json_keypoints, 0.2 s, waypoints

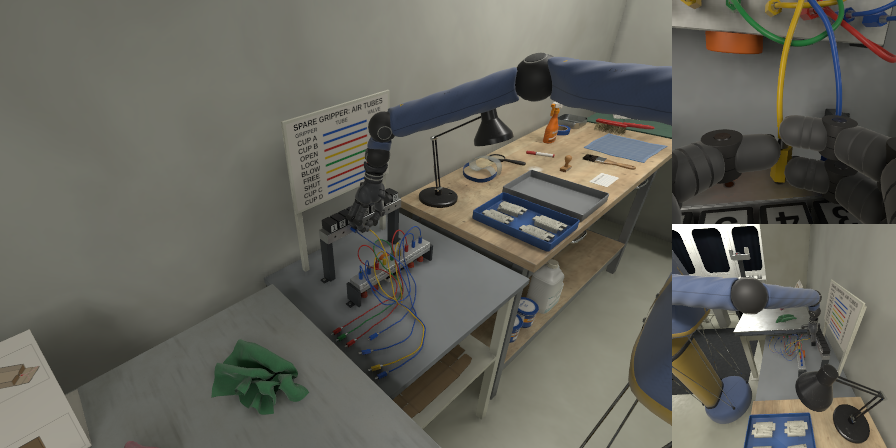R 955 -127 189, 7 19 -98, 7 98 19, 1, tips 0 -14 159, 15 6 161, -15 12 161. Base. Camera 175 685 941, 63 -55 -54, -69 -72 -7
{"arm": {"points": [946.9, -148.8, 306.8, 954.5, -136.7, 187.2, 956.0, -116.3, 191.1], "thumb": [0.0, -14.2, 158.9], "index": [15.2, 6.4, 160.6], "middle": [-15.2, 11.7, 160.6]}, "base": [0.0, 0.0, 0.000]}

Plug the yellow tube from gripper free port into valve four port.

{"arm": {"points": [955.0, -150.1, 308.0, 963.4, -138.1, 188.5, 964.8, -118.5, 192.2], "thumb": [0.0, -1.8, 151.3], "index": [15.2, -4.4, 153.7], "middle": [-15.2, 0.4, 154.2]}, "base": [0.2, 0.0, 0.000]}
